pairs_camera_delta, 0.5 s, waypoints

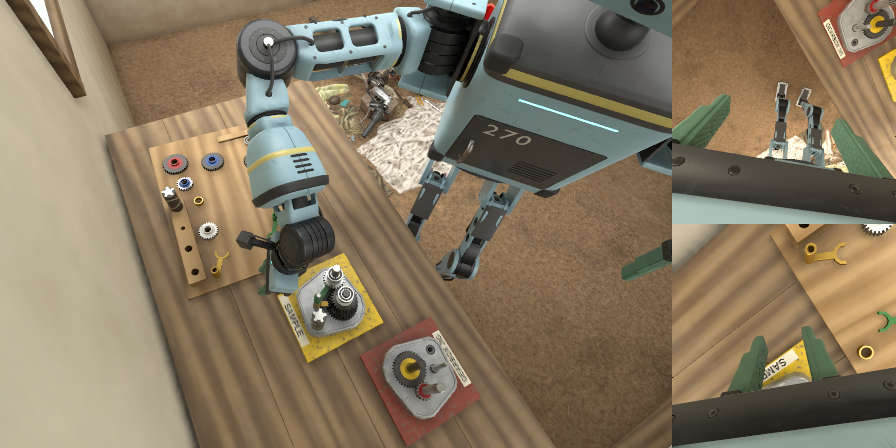R -150 117 754, -49 43 75, -6 -88 47, 38. L 475 88 506, -9 47 88, -94 -34 9, 110. Base. Camera 1624, 9 -47 -88

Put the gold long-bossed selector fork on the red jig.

R: position x=-131 y=-23 z=+69 rotation rx=-0.4 ry=-2.4 rz=+7.2 | L: position x=+0 y=+0 z=+0 | base forward=+0 left=+0 turn_left=+0.0
